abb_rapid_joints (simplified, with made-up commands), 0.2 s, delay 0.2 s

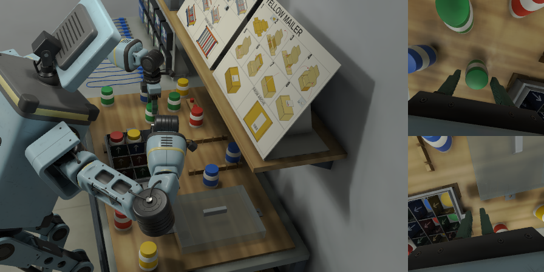R joints 142 82 -100 137 -77 97 -104, 335 -341 131, 0 0 -100, -35 -94 0, 18. L joints 119 20 -86 84 90 -94 -136, 552 74 86, 0 0 -100, -34 -94 0, 68. Torso joints 388. Base. Camera -316 -1271 1208, 51 59 -62, 79 -60 8
T_ROB_R: MoveAbsJ [142.3,81.7,-99.8,137.1,-77.2,96.8,-103.9], v10, fine, tool0;
T_ROB_R: g_MoveTo 18.2;
T_ROB_L: MoveAbsJ [119.0,19.9,-86.5,84.1,90.1,-93.6,-136.0], v10, fine, tool0;
T_ROB_L: g_MoveTo 67.5;
Set_torso [387.5];
Set_base [0.0,0.0,0.0];

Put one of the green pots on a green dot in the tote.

T_ROB_L: MoveAbsJ [119.0,19.9,-86.4,84.1,90.1,-93.6,-136.0], v10, fine, tool0;
T_ROB_L: g_MoveTo 39.5;
